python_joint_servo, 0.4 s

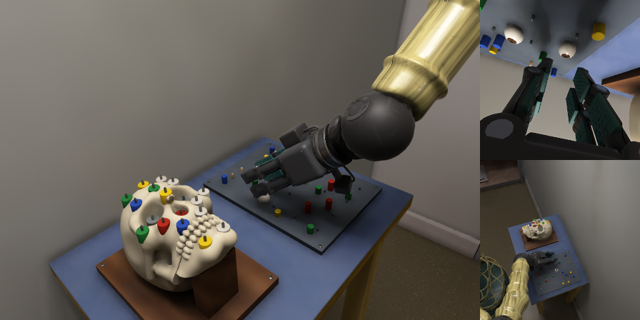R joints 136 30 38 140 -147 -50 118, 637 -57 58, 73 24 -64, -31 95 0, 31. Torso joints 461. Camera 240 244 414, 71 -46 -54, -57 -82 -5
arm.servo_j([2.368, 0.529, 0.665, 2.440, -2.569, -0.873, 2.052])
arm.gripper.move(0.031)
torso.move(0.461)

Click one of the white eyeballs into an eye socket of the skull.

arm.servo_j([2.335, 0.522, 0.652, 2.432, -2.612, -0.884, 2.073])
